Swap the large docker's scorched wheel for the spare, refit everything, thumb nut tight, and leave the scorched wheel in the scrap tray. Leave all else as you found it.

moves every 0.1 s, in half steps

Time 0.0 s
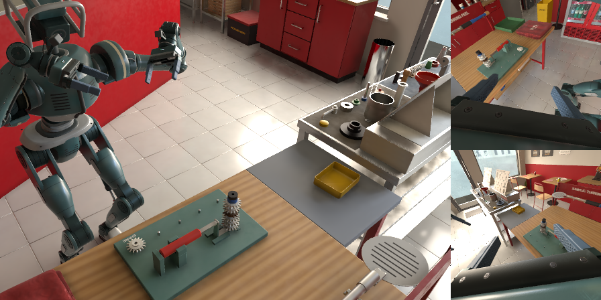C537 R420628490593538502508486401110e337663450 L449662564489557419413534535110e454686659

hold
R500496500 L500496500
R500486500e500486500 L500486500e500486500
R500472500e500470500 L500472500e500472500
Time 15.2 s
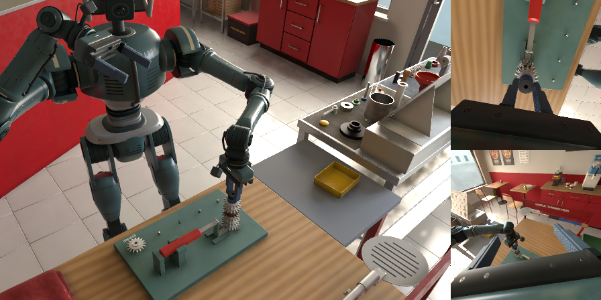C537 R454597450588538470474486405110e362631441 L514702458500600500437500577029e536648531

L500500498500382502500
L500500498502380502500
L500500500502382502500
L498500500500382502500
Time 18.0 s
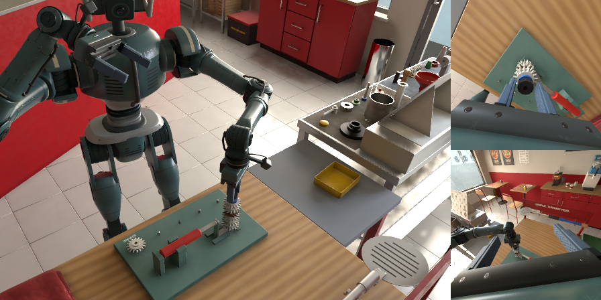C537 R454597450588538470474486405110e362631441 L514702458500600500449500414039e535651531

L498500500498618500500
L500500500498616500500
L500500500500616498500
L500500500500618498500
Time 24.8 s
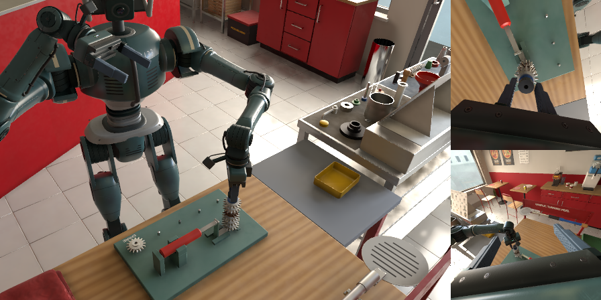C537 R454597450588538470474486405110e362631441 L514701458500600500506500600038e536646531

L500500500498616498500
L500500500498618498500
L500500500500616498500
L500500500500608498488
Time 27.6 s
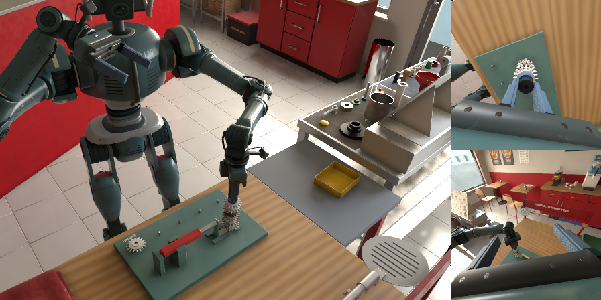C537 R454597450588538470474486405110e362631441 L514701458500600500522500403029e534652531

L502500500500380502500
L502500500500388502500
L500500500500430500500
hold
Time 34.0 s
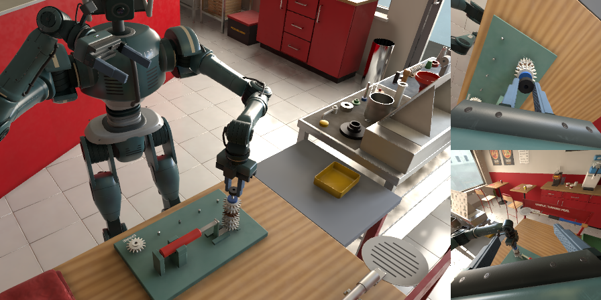C537 R454597450588538470474486405110e362631441 L514698458500600500583500444029e534653531

hold
L492494510500506500500e507490507
L482490522500514500500e510494512
L467502541500522500500e515506526
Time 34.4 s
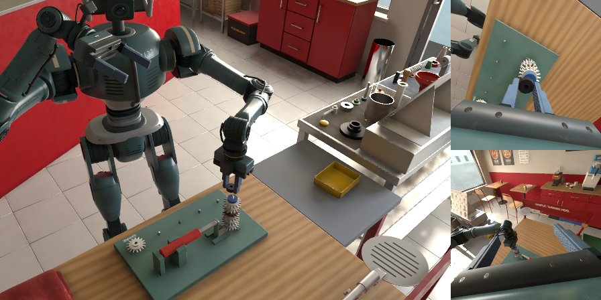C537 R454597450588538470474486405110e362631441 L511696461500600500578500438029e535652532

L450522560500528500500
L440542572502532500500
L439558575502530500500
L445576567500530500500
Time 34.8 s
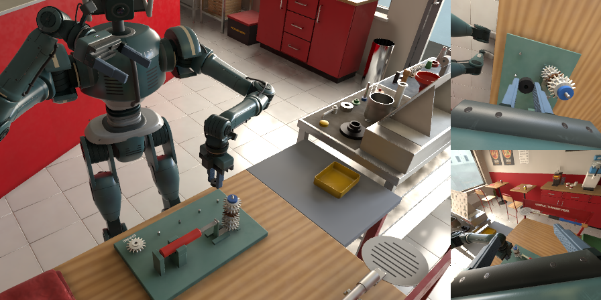C537 R454597450588537470474486405110e362631441 L499707477501600500562499421029e538658541

L455590555500532502500
L472596534502532502500
L485598517500530500500
L495580507500524500500
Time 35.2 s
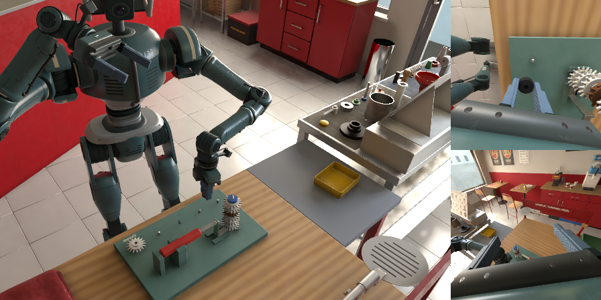C537 R454597450588538470474486405110e362631441 L493728484500600500542500409029e537667546

L500558502500516500500
L500538498498508500500
L500528500
L500516500
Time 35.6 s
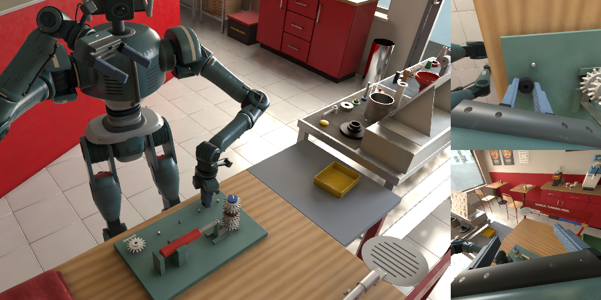C537 R454597450588538470474486405110e362631441 L493736484500600500537500407029e536670547

L500508500
L500504498
hold
hold
L500500500
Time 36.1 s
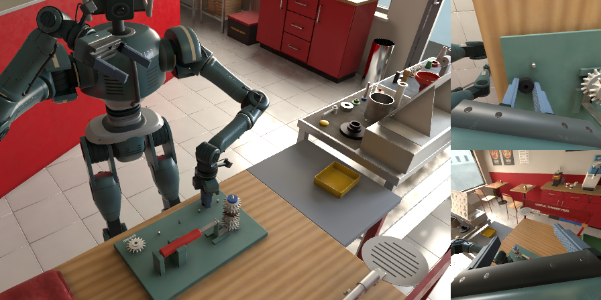C537 R454597450588537470474486405110e362631441 L493736484500600500537500407029e535671547

hold
hold
hold
L500502498500500500513
L500504498500498500500
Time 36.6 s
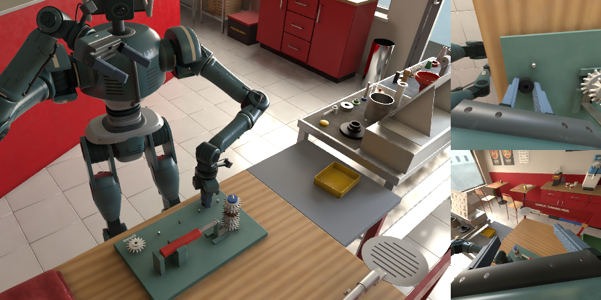C537 R454597450588538470474486405110e362631441 L493736484500600500537500407032e535671547

L500502500
L500496500
L500490500
L500484500
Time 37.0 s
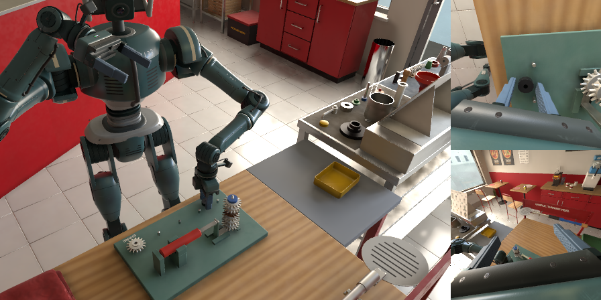C537 R454597450588538470474486405110e362631441 L493735484500600500538500407042e535671547

L500472500
L500462500502502498503
L504460497503518493500
L507460495504536489500
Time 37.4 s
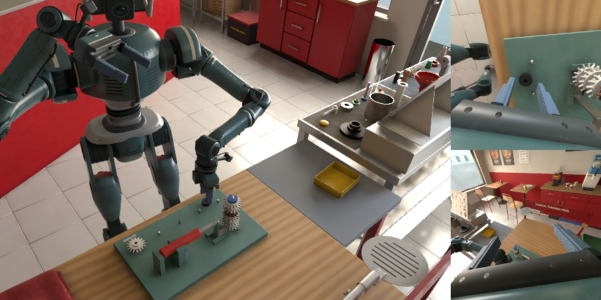C537 R454597450588538470474486405110e362631441 L494728483502600500533500405045e536668545

L514456489503556483500
L523452479502570477500
L531446468499578474500
L535446461495580472500
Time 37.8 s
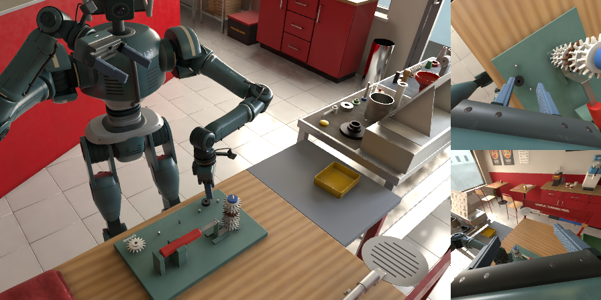C537 R454597450588538470474486405110e362631441 L498717479518598497483500401045e537660540

L540446454489580474500e516448499
L543448449485580476500e521450512
L539448448484578479500e523456524
L537448448480580481500
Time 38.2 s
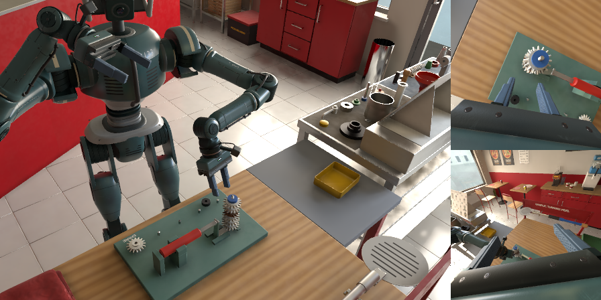C537 R454597450588538470474486405110e362631441 L507706468527593474430500428045e541649541

L533454449477580484500
L526462454477576486500
L522474463480562492500
L517490472485546495500
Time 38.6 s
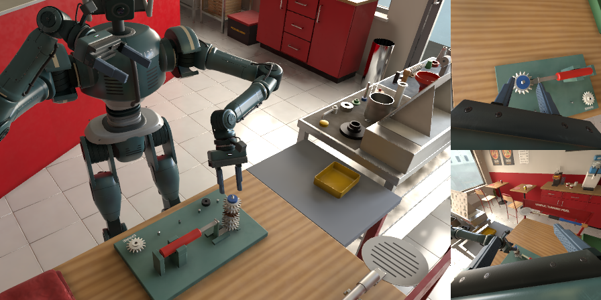C537 R454597450588537470474486405110e362631441 L513698458513585448403500476045e546645552

L510514486491524498500
L501530496
L500528500
L500516500500500500500
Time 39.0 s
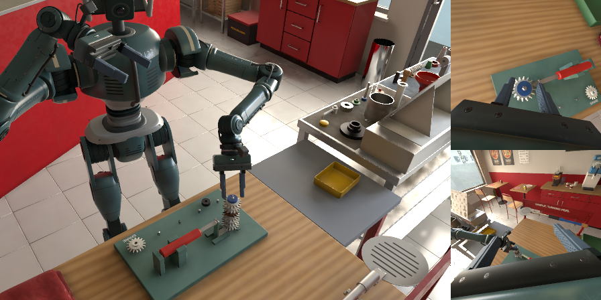C537 R454597450588538470474486405110e362631441 L514702456508583444401500486045e546648554

L500508500
L500504500
hold
hold
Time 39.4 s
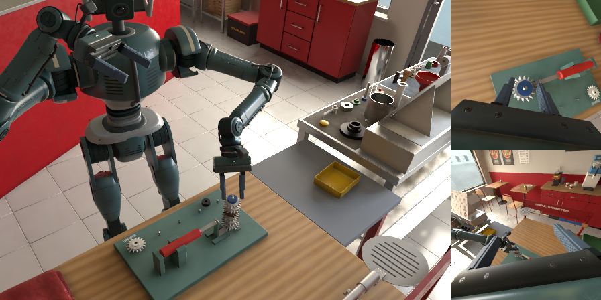C537 R454597450588538470474486405110e362631441 L514703456508583444401500486045e546648554

hold
L498504502
L499506504500500500483
hold
L500500502500498500500
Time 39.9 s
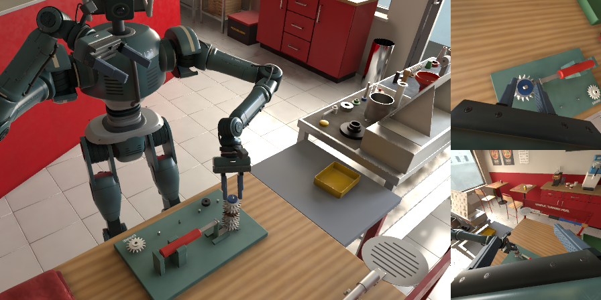C537 R454597450588538470474486405110e362631441 L514704457508583444401500486032e546648554

hold
L500500500500498500500
L500498500500498500495
L498492500
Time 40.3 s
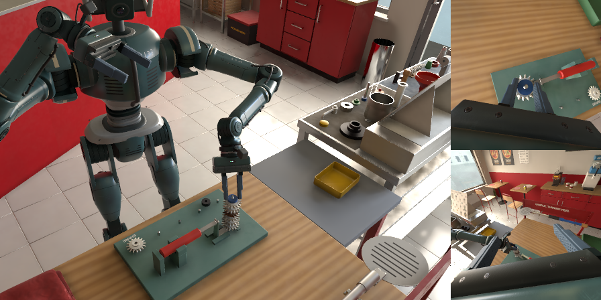C537 R454597450588538470474486405110e362631441 L514704457509583444401500485031e546649554

L498484500
L500478500e502484498
L502472500e502482498
L498468502e502486502
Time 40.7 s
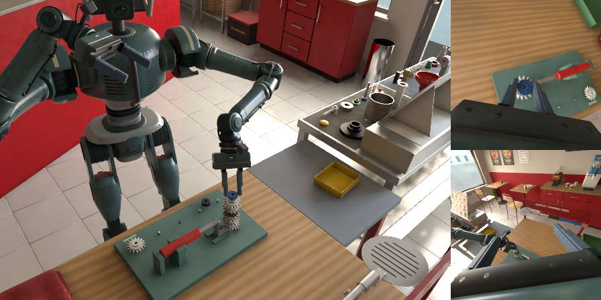C537 R454597450588538470474486405110e362631441 L514699457509583444401500485031e546646554

L490474520e504488511
L481490542e507496527
L480522567e508508545
L483552581e509518559
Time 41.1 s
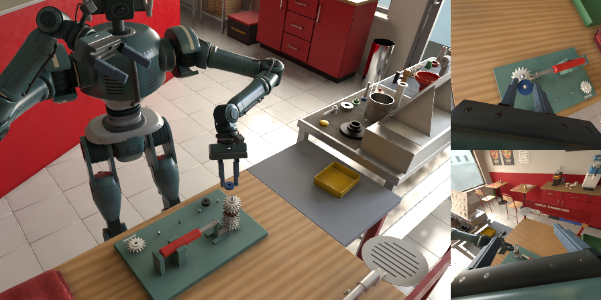C537 R454597450588537470474486405110e362631441 L511698466509582444401500484031e548645560

L491582571e504530554
L501602549e496538535
L505612526e492540514
L504608509
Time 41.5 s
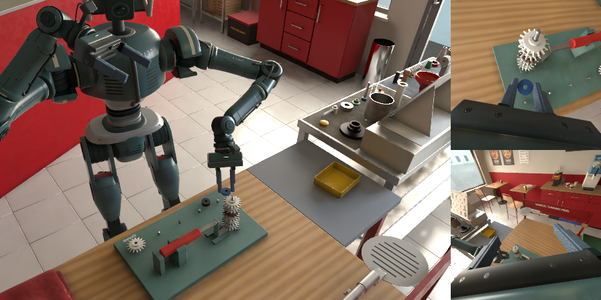C537 R454597450588538470474486405110e362631441 L510719477509582444401500485031e547653568

L500584502
L500562502
L500540500
L500528500
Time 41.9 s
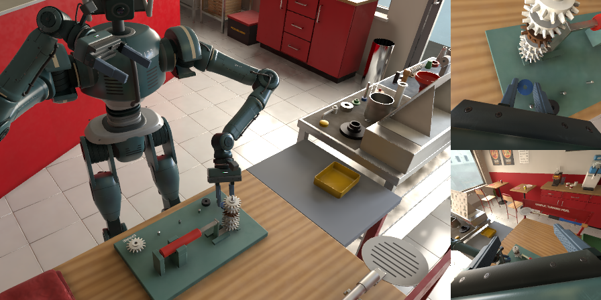C537 R454597450588538470474486405110e362631441 L510733478508582444401500485031e545660567

L500518500
L500510500
hold
hold
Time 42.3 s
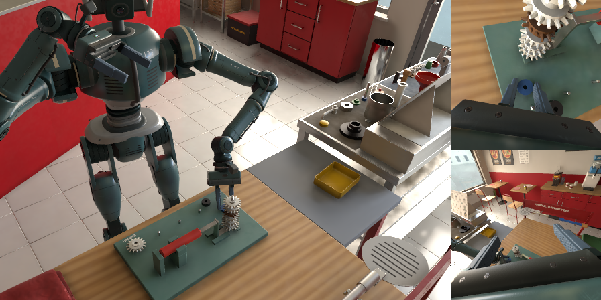C537 R454597450588538470474486405110e362631441 L510736478508582444401500485031e545661567

L500500500500498500511
hold
L500498500
L502496500
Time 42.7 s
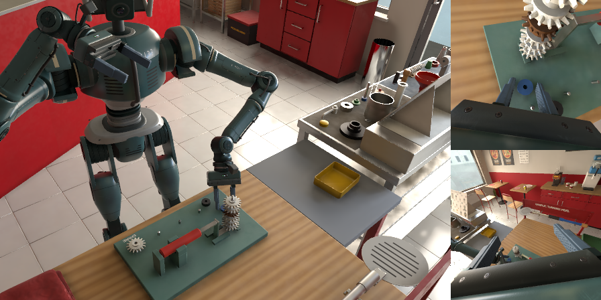C537 R454597450588538470474486405110e362631441 L510736478509582444401500484042e545661567

L502490500
L500484500
L498472498
L498460498500500500525
